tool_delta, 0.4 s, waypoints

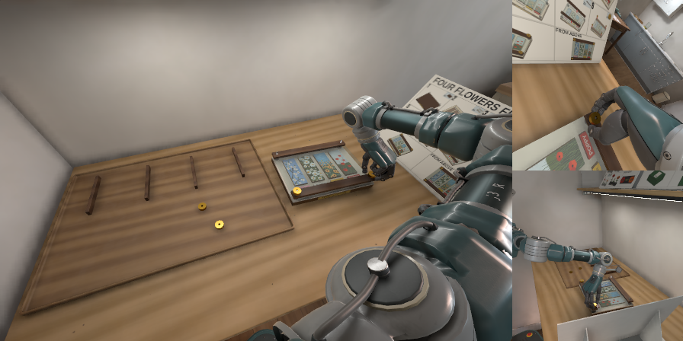R 385 494 460, 1 100 0, 79 -1 -62, 26, tips 15 27 124, 24 66 125, 7 69 125, -10 42 56, -22 42 51. Base. Head -38 46. Camera 559, 0 72 69, 100 0 0

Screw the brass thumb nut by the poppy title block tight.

R501499500500500500507t500498500i500505500m499502500r500499506l501497507 B500500500
